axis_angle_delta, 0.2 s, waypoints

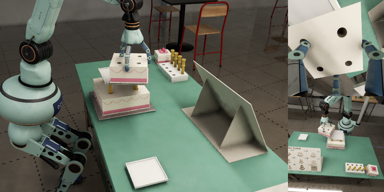R 444 -154 292, 1 -1 -100, 70 -72 1, 130, tips 0 -75 148, 63 37 148, -62 37 147. Base. Camera 510 -1309 779, -1 87 -50, 100 2 1

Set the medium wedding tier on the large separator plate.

position: -2.1 4.8 0.0; rotation: 0.13 0.06 0.99 7.8; gripper: 11.6; thumb: 0.0 2.7 0.4; index: -4.0 -2.2 0.0; middle: 4.0 -2.4 -0.1
